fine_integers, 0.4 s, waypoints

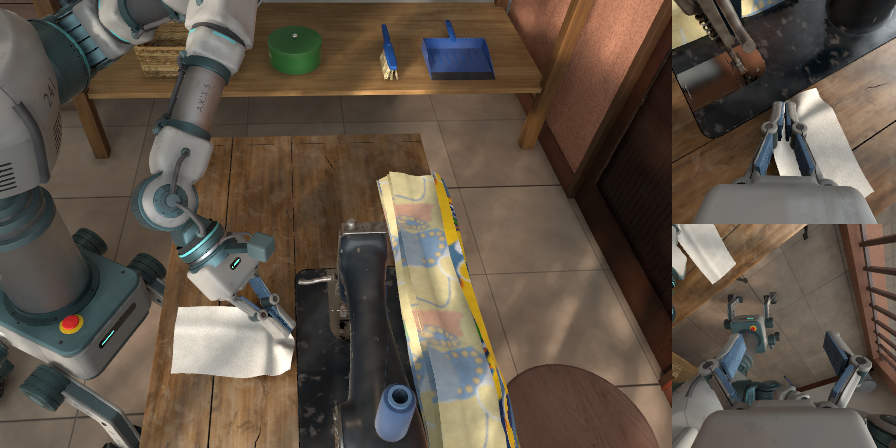R 447 -302 1017, 0 0 -100, 0 -100 0, 96. L 618 -62 780, 71 -5 -71, -7 -100 0, 1. Camera 813 -374 1401, -24 61 -75, 91 41 4
44667,-30179,101685,31415,1,19,9600,61835,-6245,77980,28738,-956,11913,144

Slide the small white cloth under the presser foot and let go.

44658,-30177,101695,31416,3,20,9600,62017,-3650,78737,29514,2132,12185,0
